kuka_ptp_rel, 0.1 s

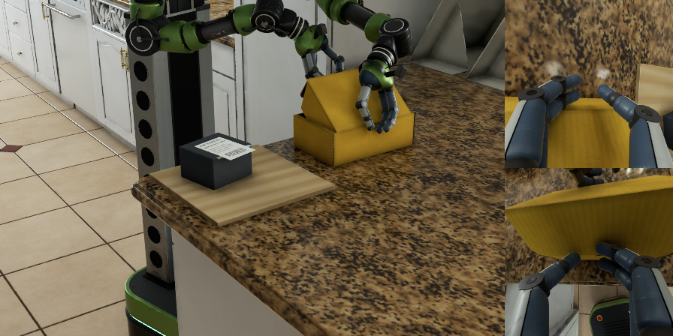R joints -22 -9 118 25 -53 106, 533 -39 1067, 65 -2 -76, -19 -97 -14, 21, tips 0 -20 146, 12 17 146, -12 19 147. L joints -17 41 39 66 -65 64, 719 -119 1014, 34 -42 -84, -26 -90 34, 21, tips 0 20 145, 12 -19 147, -12 -19 146. Torso joints 787. Base. Camera 1658 -1563 1651, -62 67 -40, 74 67 -2

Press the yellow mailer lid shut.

R: PTP_REL {A1 0.72, A2 0.99, A3 -0.94, A4 0.65, A5 -0.66, A6 -0.44}
R: GRIP(22.9)
L: GRIP(21.2)
